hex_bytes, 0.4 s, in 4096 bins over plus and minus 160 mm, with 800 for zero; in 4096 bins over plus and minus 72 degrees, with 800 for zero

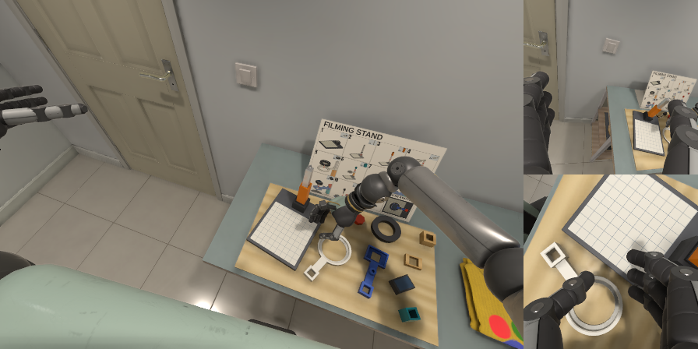R 191 747 341, -46 89 -6, -15 -1 99, 36, tips 0 -28 145, 23 26 147, 0 26 147, -23 27 146. L -386 296 381, 51 36 78, 86 -23 -45, 126, tips 0 76 145, 23 -74 147, 0 -74 147, -23 -74 147. Base. Camera 1632, 0 80 60, 100 0 0

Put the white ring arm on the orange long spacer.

81B5CC8F68C46975F7B5C800800800800800800800800800800800800800800800800800800000800800800800800800800800800800800800800800800
